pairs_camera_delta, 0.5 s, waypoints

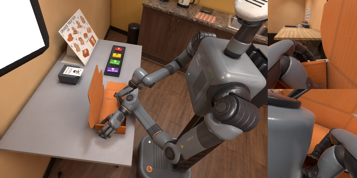R -57 106 967, 5 92 40, -100 5 1, 0, tips 17 28 122, 23 40 121, 6 41 120, -12 44 118. L -175 209 814, -81 53 27, -2 -47 88, 54, tips 17 -11 124, 27 -81 125, 6 -82 125, -16 -81 121. Base. Camera 804, 12 -68 -73

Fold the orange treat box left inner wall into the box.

R: position x=+0 y=+11 z=+11 rotation rx=+0.2 ry=+0.6 rz=-0.7 thumb thumb_x=+4 thumb_y=+33 thumb_z=-13 index index_x=-1 index_y=-13 index_z=-7 middle middle_x=+0 middle_y=-4 middle_z=-2 ring ring_x=+0 ring_y=+0 ring_z=+0 | L: position x=-7 y=+10 z=+8 rotation rx=+0.1 ry=-1.1 rz=+0.4 grip=-5 thumb thumb_x=+0 thumb_y=-3 thumb_z=+0 index index_x=+0 index_y=+2 index_z=+0 middle middle_x=+0 middle_y=+2 middle_z=+0 ring ring_x=+0 ring_y=+2 ring_z=+0 | base forward=+0 left=+0 turn_left=+0.0
